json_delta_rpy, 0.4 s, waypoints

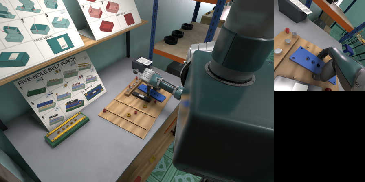R 261 -549 26, 5 -2 -100, -38 -92 0, 57, tips 15 8 124, 24 81 125, 6 80 125, -9 40 58, -22 40 53. Base. Camera 141 264 736, 20 -73 -66, -96 -29 3

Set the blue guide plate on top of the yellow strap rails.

{"arm": {"position": {"x": 0.1, "y": 0.4, "z": -0.2}, "grip": 0.72, "thumb": {"thumb_x": 0.0, "thumb_y": -4.1, "thumb_z": 0.0}, "index": {"index_x": 0.0, "index_y": 8.1, "index_z": 0.0}, "middle": {"middle_x": 0.0, "middle_y": 7.8, "middle_z": 0.0}, "ring": {"ring_x": -1.0, "ring_y": -1.0, "ring_z": 4.2}, "little": {"little_x": 0.2, "little_y": -1.0, "little_z": 5.2}}, "base": {"forward": 0.0, "left": -0.1, "turn_left": 0.0}}
